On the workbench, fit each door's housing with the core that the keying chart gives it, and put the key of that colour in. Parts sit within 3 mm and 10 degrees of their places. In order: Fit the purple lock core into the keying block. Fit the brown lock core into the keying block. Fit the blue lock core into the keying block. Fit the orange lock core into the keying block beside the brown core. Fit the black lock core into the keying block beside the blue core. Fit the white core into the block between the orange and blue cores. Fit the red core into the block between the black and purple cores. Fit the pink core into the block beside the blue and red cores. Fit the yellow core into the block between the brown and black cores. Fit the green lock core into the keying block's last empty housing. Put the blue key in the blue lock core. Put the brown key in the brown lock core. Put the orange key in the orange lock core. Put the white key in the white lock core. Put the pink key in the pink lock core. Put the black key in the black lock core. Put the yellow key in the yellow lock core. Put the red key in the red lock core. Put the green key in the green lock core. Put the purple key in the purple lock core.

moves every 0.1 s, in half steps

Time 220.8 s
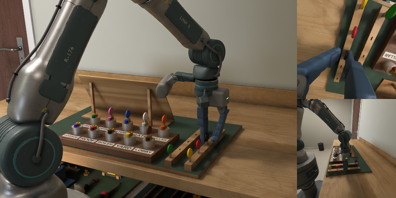C518 R535616507499600499413500550018e474494462

hold
R498498500500500500482
hold
hold
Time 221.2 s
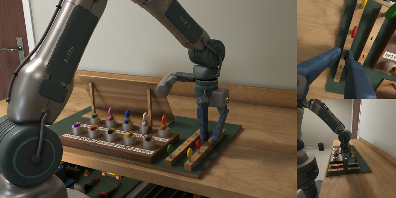C518 R534616507499600499413500550012e474494462

hold
hold
hold
hold
hold
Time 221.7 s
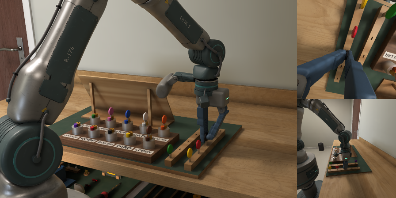C518 R535616507499600499413500550004e474494462

R498478500
R496458499
R484440501
R466434506
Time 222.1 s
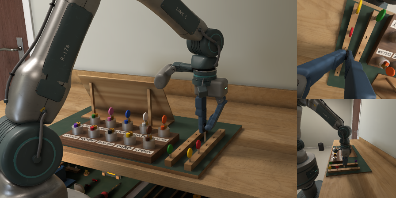C518 R533607508499600500413500550004e470492460

R439442514
R415456520
R401472524
R397480523502500502500
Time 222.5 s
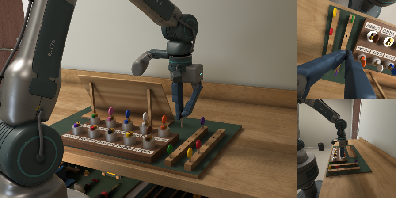C518 R515599512500600499413501550004e458486456

R395490523
R395494523
R394498525
R394498525
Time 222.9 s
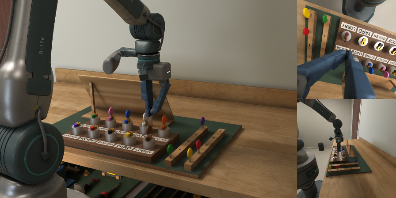C518 R493598517500600500413500550004e447483453

R394500525
R397502523
R403504522501500504500
R414506518
